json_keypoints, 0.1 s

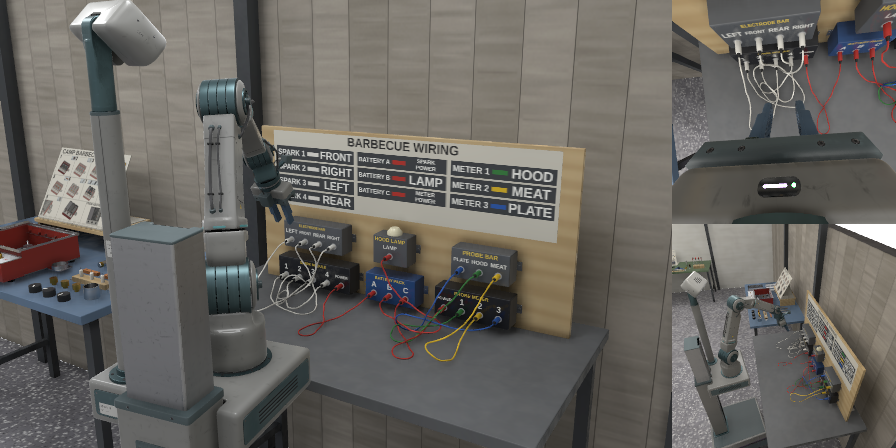R 579 151 284, 46 -6 -88, -16 -99 -1, 32. Camera -1038 -739 773, 88 40 -27, 41 -91 -2
{"arm": {"points": [523.4, 158.1, 389.9, 582.9, 176.3, 284.1, 574.6, 124.8, 283.3]}}

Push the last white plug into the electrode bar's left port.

{"arm": {"points": [496.6, 120.5, 411.9, 555.8, 138.1, 305.8, 547.4, 86.6, 305.4]}}
